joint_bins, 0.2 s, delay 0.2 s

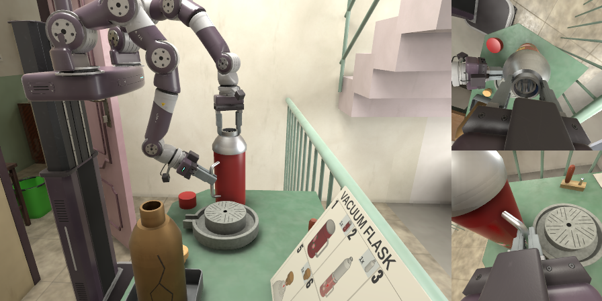R joints -6 68 64 67 0 -74 0, 426 -148 132, 81 10 -57, 12 -99 0, 11. L joints -30 55 22 63 2 39 134, 485 -66 281, -1 -2 -100, 97 26 -1, 57. Torso joints 936. Base. Camera 520 -1014 539, -5 94 -33, 100 4 -2

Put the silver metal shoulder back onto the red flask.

128 128 128 128 128 128 128 0 128 128 128 128 128 128 128 128 128 128 128 128
